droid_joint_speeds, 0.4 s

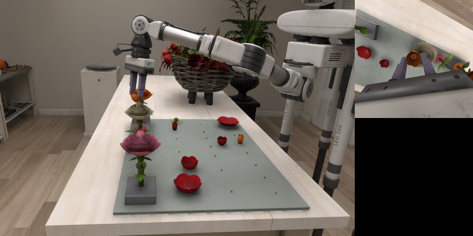R joints -27 111 88 59 -100 -98 -58, 892 -33 1144, 13 6 -99, 42 -91 0, 38. Torso joints 667. Base. Camera 1036 895 1381, -29 -90 -33, -96 29 4

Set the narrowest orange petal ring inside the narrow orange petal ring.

[0.30, 0.07, -0.10, 0.05, -0.05, -0.07, 0.26, 0.66, 0.002, 0.000, 0.000, 0.000]
